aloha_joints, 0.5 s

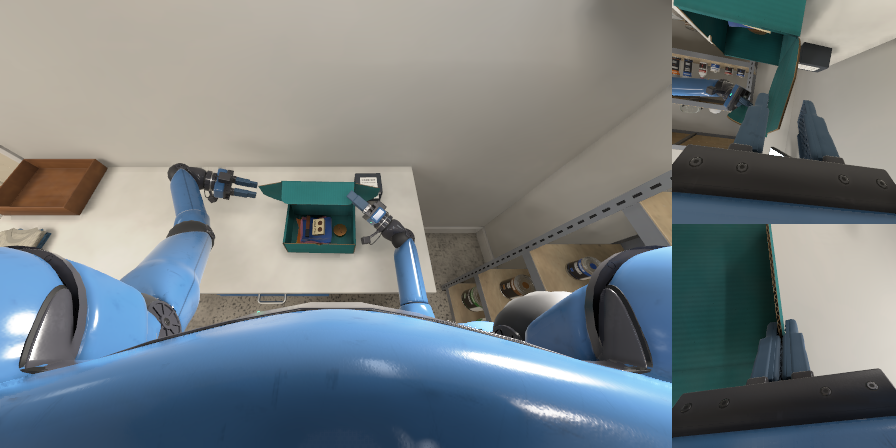R joints 1 -6 89 112 -56 -36, 522 -52 266, 61 76 24, -37 1 93, 6. L joints 31 40 42 59 -110 -110, 581 304 221, 5 -90 -42, 100 6 0, 34. Torso joints 811. Base. Head 0 63. Camera 94 0 897, 46 0 -89, 0 -100 0
[0.535, 0.691, 0.733, 1.033, -1.928, -1.928, 0.36, 0.019, -0.112, 1.557, 1.954, -0.981, -0.625, 0.07, 0.811, 0.000, 0.000, 0.000, 0.000, 1.098]

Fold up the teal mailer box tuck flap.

[0.535, 0.691, 0.733, 1.033, -1.928, -1.928, 0.36, 0.022, -0.013, 1.322, 2.138, -1.160, -1.016, 0.04, 0.811, 0.000, 0.000, 0.000, 0.000, 1.098]
